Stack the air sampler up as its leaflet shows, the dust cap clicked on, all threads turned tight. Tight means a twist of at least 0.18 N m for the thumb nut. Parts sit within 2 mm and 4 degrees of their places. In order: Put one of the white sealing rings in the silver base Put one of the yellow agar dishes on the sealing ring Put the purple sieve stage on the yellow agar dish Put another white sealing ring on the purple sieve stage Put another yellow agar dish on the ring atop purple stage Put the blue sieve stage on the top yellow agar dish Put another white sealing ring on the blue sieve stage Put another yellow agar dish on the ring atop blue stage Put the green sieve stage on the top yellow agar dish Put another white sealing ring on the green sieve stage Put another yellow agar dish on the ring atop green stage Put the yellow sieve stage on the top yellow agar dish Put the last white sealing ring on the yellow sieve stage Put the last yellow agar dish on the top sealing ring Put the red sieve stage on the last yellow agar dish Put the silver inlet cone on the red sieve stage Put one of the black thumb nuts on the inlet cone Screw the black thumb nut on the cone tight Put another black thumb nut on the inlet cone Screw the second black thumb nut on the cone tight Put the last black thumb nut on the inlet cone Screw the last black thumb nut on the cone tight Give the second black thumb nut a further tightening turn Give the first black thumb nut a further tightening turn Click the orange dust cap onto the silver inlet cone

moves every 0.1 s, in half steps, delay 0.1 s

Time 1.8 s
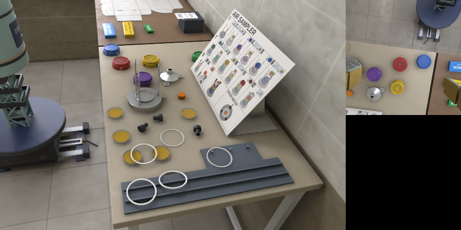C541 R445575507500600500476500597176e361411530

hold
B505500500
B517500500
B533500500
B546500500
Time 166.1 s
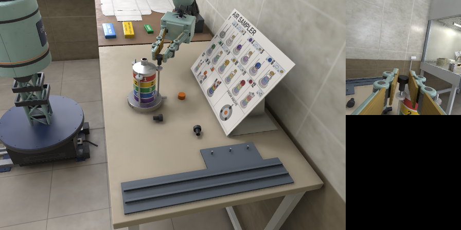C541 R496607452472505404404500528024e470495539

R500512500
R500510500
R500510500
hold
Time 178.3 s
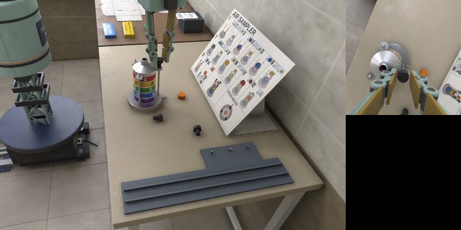C541 R495606448500600500577500564032e419444495

R500500500500416500500
R500500500500416500500
R500500500500416500500
R500500500501416502500
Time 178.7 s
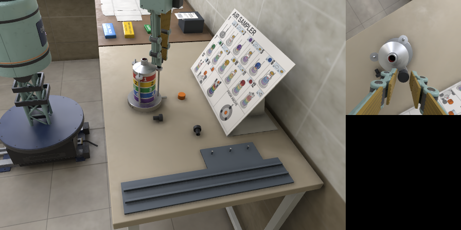C541 R495606448500600500534500594032e419444495

R500500500501418502500
R500500500500418500500
R500500500499416498500
R500500500500416500500
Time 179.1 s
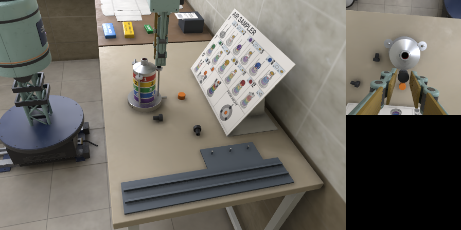C541 R495606448500600500467500594032e419444495

R500500500500416500500
R500500500500416500500
R500498500500416500500
R500500500500418500500
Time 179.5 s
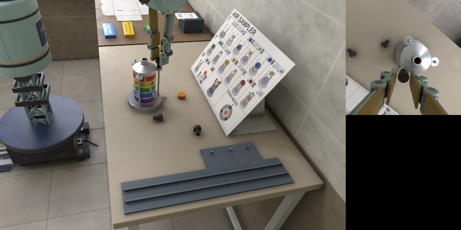C541 R495606448500600500419500559032e419444495

R500500500500418500500
R500500500500416500500
R500500500500416500500
R500500500500416500500
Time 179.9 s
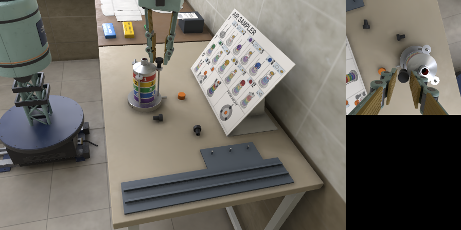C541 R495606448500600500400500503032e419444495

R500500500500416500500
R500500500500416500500
R500500500500416500500
R500500500500418500489
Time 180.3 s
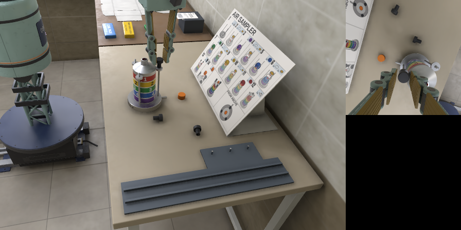C541 R495606448500600500416500445032e419444495

R500500500500444500500
R500500500500476500500
R500500500
hold
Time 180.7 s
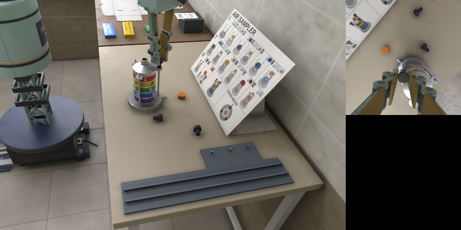C541 R495606448500600500433500426025e419444495

hold
R500500500500504500500
R500500500500528500500
R500500500500560500500
R500500500500578500500
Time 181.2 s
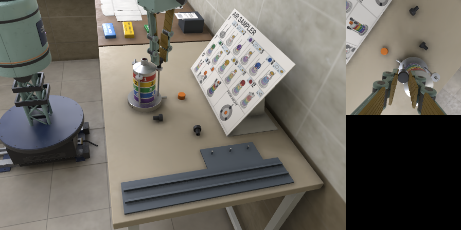C541 R495606448500600500424500435025e419444495

R500500500500582500500
R500500500500584500500
R501500502500584500500
R501500502500584500500
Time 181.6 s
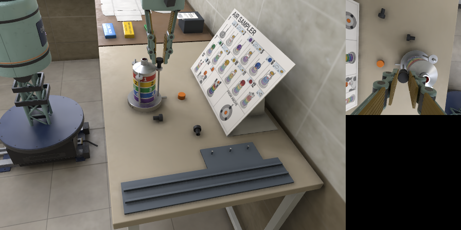C541 R494606448500600500400500497025e419444495

R501500502500584500500
R500500500500584500500
R500500500500584500500
R500500500500584500500
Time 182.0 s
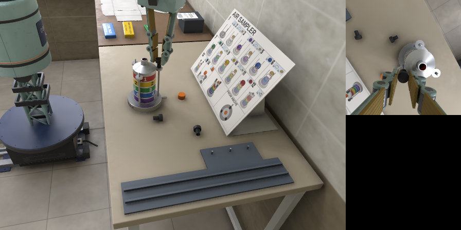C541 R494606448500600500416500554025e419444495

R501500502500584500500
R502500501500584500500
R502500501500584500500
R502500499500584500500
